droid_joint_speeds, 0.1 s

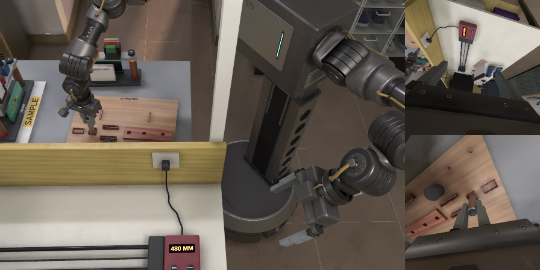R joints 87 25 -122 62 -59 12 -80, 622 -319 79, 0 0 -100, 52 -86 0, 19. L joints 150 74 -124 108 -72 22 95, 499 454 468, 47 -33 -82, 57 82 0, 110. Torso joints 827. Base. Camera 867 605 1226, -38 -44 -81, -79 61 4

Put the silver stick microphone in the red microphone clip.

[0.40, 0.42, 0.11, 0.66, -0.28, -0.08, 0.13, 0.90, 0.01, 0.00, 0.01, 0.02, 0.00, 0.00, 0.02, 0.00, -0.001, 0.000, 0.000, 0.00]
